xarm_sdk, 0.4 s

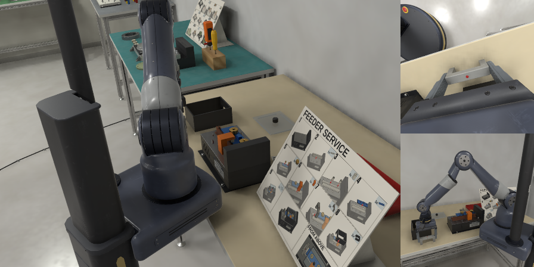R 386 404 883, 0 0 -100, 39 92 0, 92. Base. Camera -449 -792 1629, 54 69 -48, 75 -66 -10
arm.set_servo_cartesian([386.2, 403.9, 882.7, 180.0, 0.0, 157.0])
arm.set_gripper_position(710)
base.move(0.0, 0.0, 0.0)

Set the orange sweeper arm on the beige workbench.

arm.set_servo_cartesian([386.6, 403.7, 890.5, 180.0, 0.0, 157.0])
arm.set_gripper_position(820)
base.move(0.0, -0.2, 0.0)
